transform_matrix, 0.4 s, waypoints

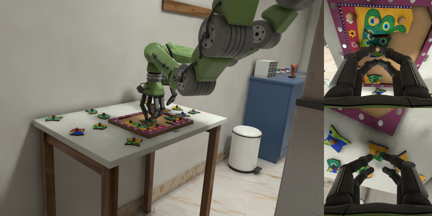R 627 -223 43, 0 0 -100, 92 38 0, 21, tips 18 -18 146, 18 19 147, -18 18 147, -18 -18 147. L 499 12 41, -1 0 -100, 100 1 -1, 7, tips 18 11 147, 18 -12 147, -18 -6 146, -18 6 146. Base. Camera -220 803 363, 62 -74 -26, -75 -66 7
right matrix: -0.383 0.924 0.002 0.627 0.924 0.383 0.000 -0.223 -0.001 0.002 -1.000 0.043; gripper: 0.021; thumb: 0.018 -0.018 0.146; index: 0.018 0.019 0.147; middle: -0.018 0.018 0.147; ring: -0.018 -0.018 0.147
left matrix: -0.005 1.000 -0.005 0.499 1.000 0.005 0.000 0.012 0.000 -0.005 -1.000 0.041; gripper: 0.007; thumb: 0.018 0.011 0.147; index: 0.018 -0.012 0.147; middle: -0.018 -0.006 0.146; ring: -0.018 0.006 0.146
base: 0.000 0.000 0.000

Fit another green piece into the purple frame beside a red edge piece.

right matrix: -0.383 0.924 0.003 0.627 0.924 0.383 0.000 -0.223 -0.001 0.002 -1.000 0.038; thumb: 0.018 -0.018 0.147
left matrix: -0.014 1.000 -0.006 0.500 1.000 0.014 0.000 0.013 0.000 -0.006 -1.000 0.039; gripper: 0.000; thumb: 0.018 0.003 0.144; index: 0.018 0.000 0.142; middle: -0.018 0.002 0.142; ring: -0.018 -0.002 0.143
